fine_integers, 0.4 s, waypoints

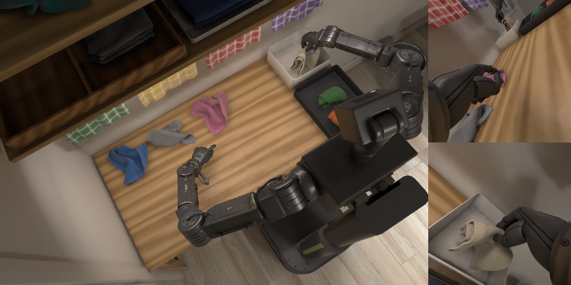R 615 -322 970, 0 0 -100, 100 0 0, 2, tips 12 35 104, 19 48 106, 4 49 107, -11 41 103, -23 41 92. L 449 311 883, 18 -25 -95, -54 78 -31, 0, tips 28 -66 79, 24 -92 102, 4 -33 54, -9 -31 49, -19 -31 46. Base. Camera -54 425 2288, 36 -11 -93, -51 -85 -10
61513,-32200,96980,22165,22221,43,154,1246,3459,10362,1866,4839,10611,369,4907,10654,-1105,4053,10260,-2295,4101,9169,44936,31133,88269,-9003,28710,-4553,0,2783,-6599,7913,2422,-9209,10174,435,-3340,5365,-857,-3134,4943,-1865,-3146,4611,0,0,0

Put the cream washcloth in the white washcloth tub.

61088,-29873,96993,22177,22243,51,0,1764,6425,8658,1615,2777,9629,437,3617,10063,-1056,4034,10262,-2287,4097,9169,44954,31173,88251,-9006,28710,-4572,0,2782,-6593,7910,2442,-9181,10246,422,-3306,5436,-861,-3142,4926,-1805,-3163,4626,417,-1969,16
